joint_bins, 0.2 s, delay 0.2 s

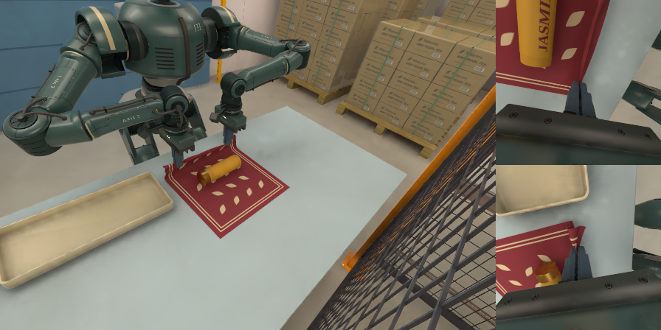R joints 61 48 -69 127 75 -100 -15, 344 -164 50, -1 0 -100, -100 0 1, 2. L joints 91 23 -101 116 -93 80 5, 343 36 50, 0 1 -100, -100 -1 0, 2. Torso joints 335. Base. Camera 861 -456 570, -48 58 -65, 68 72 14

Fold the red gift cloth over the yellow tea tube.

136 117 129 99 128 126 110 10 128 124 131 101 133 131 104 8 128 128 128 128
